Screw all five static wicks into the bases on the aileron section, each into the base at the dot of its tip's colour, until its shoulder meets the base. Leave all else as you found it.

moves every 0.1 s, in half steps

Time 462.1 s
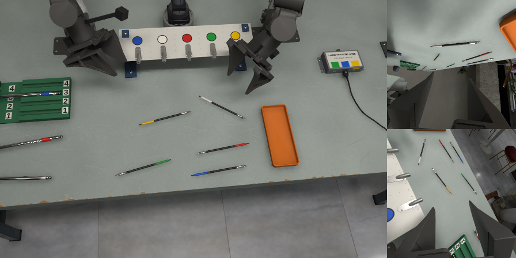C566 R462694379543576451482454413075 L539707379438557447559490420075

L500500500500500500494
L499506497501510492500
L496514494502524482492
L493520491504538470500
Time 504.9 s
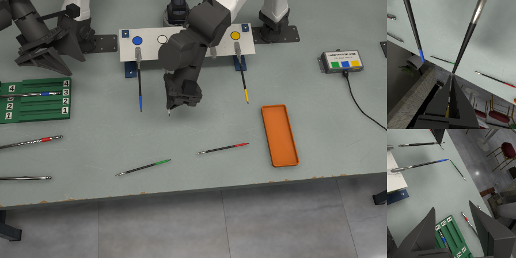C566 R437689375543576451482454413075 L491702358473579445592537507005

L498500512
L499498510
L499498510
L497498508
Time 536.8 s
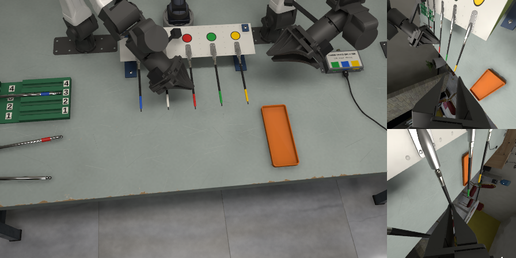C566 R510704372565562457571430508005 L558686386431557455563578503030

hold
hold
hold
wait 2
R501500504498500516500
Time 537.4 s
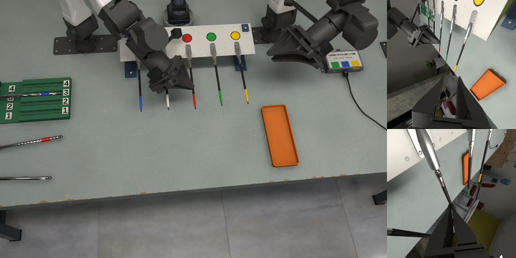C566 R510704372565562456572431508005 L558686386431557455563578503030

R501500503497500533500
R501500503496500543500
R501500503496500543500
R501500503497500544500
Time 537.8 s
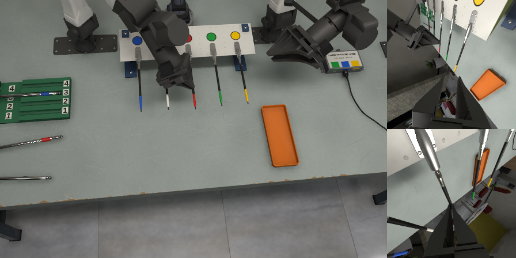C566 R510704372546576453588453510005 L558686386431557455563578503030

R501500503497500539510
R501500503499500527508
R501500503
hold
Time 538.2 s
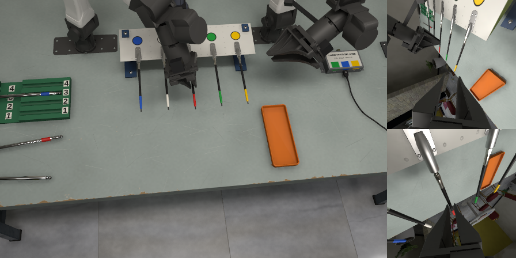C566 R510704373534581453594467510013 L558686386431557455563578503030

R501500503502498501500
R500502506508496501500
R499504515519494500500
R500506519525492500500
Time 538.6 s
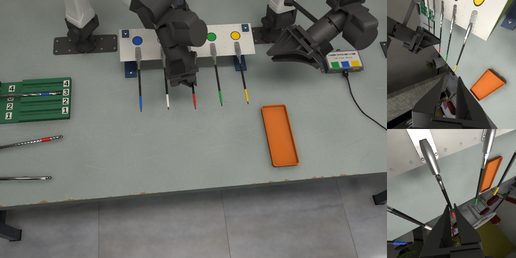C566 R510704374535585460594466510013 L558686386431557455563578503030

R493510519525490500500
R465530515516492502500
R438550512
R442558509
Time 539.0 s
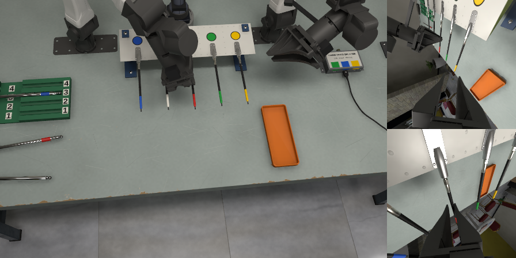C566 R508707376545584468589457512013 L558686386431557455563578503030

R445564511
R447568511
R447570511
R447572511
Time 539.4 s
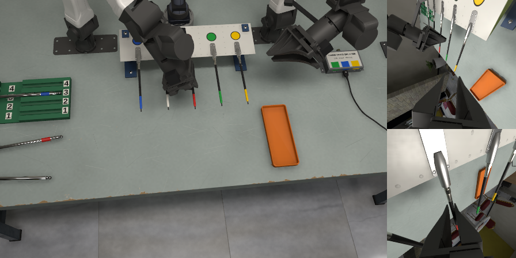C566 R511712376549581469587452512013 L558686386431557455563578503030

R452568511
R478542507
R509512503
R544484501
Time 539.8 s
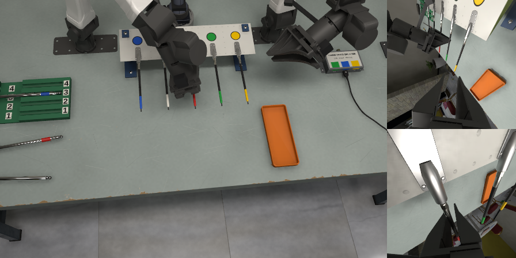C566 R514715377539587470592462511013 L558686386431557455563578503030

R571460497
R561450494
R563438490
R565432489
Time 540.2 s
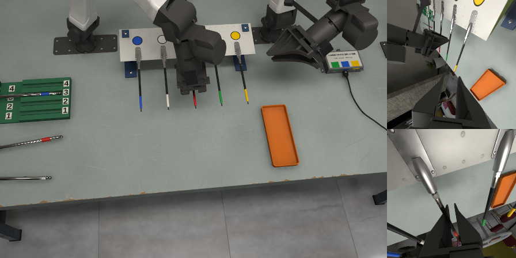C566 R512711377521593471598481510013 L558686386431557455563578503030

R565434489496500463500
R565432489
R559438489
R529464491
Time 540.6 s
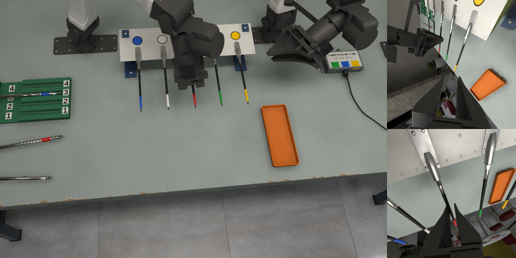C566 R511706377522593471597480510013 L558686386431557455563578503030

R494496494
R457522496
R430540501
R439548504
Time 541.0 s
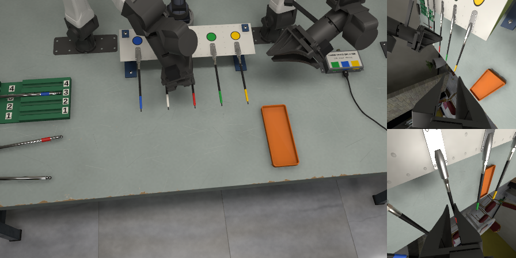C566 R508707376545584469589456511013 L558686386431557455563578503030

R445558506
R449568506
R449574507
R448576509
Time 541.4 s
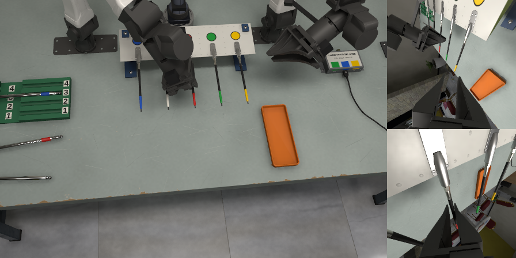C566 R511711376549581469587452512013 L558686386431557455563578503030

R452572509
R479546505
R511514504
R544484503
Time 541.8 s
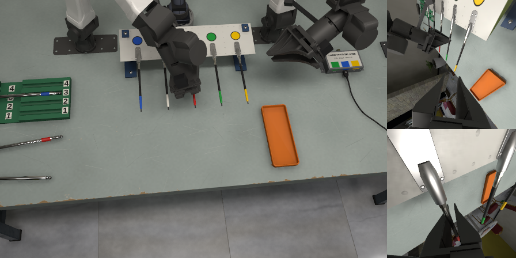C566 R515715377540587470592462511013 L558686386431557455563578503030

R570460499
R562452492
R563438490
R565432489
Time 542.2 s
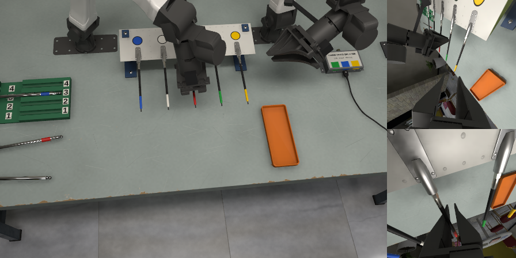C566 R513712378521594471598481510013 L558686386431557455563578503030

R566434487
R565430485
R558436486
R527460488
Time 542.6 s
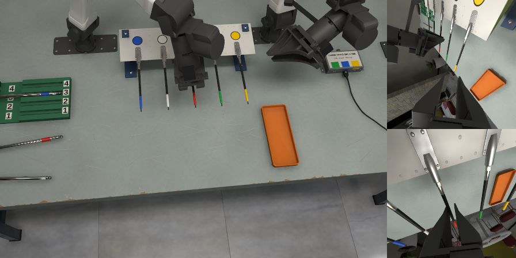C566 R511706377522593471597480510013 L558686386431557455563578503030

R499486491495500465487
R494498492
R499500496
hold
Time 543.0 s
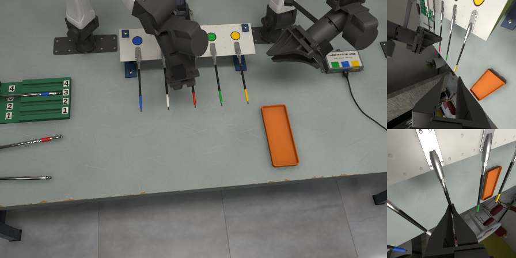C566 R510706377535589470594467510005 L558686386431557455563578503030

R501498496498502499500
R501498496497500509500
R501498496495500521500
R499498496495500528500
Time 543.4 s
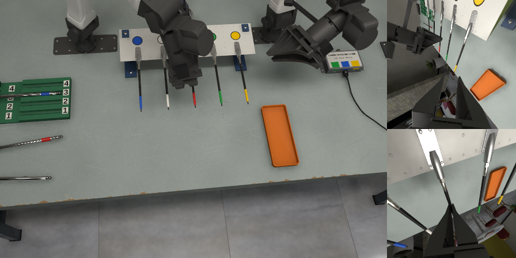C566 R509706377527591469596475511005 L558686386431557455563578503030

R499498496495502528510
R501498498495502520507
R501498498
hold
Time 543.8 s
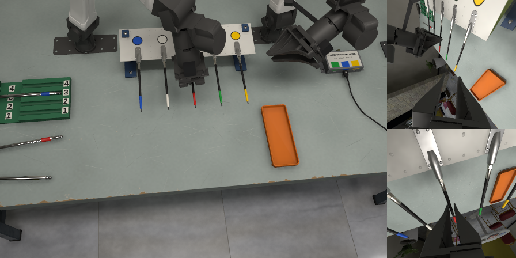C566 R509705377517593467598486511012 L558686386431557455563578503030

hold
hold
R486464497500500500511
R469428498500500500525
R448410497
